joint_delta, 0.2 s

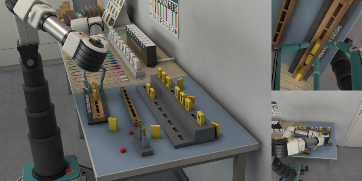R joints 51 52 -78 139 -126 95 87, 263 -136 89, 9 -1 -100, -99 7 -10, 46, tips 0 -30 200, 25 15 199, -26 15 199. Torso joints 443. Base. Camera 103 -1774 813, 19 89 -42, 97 -24 -6

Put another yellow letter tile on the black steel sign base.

R524533526520548504476501t500500499i501500500m500500500 B500500500
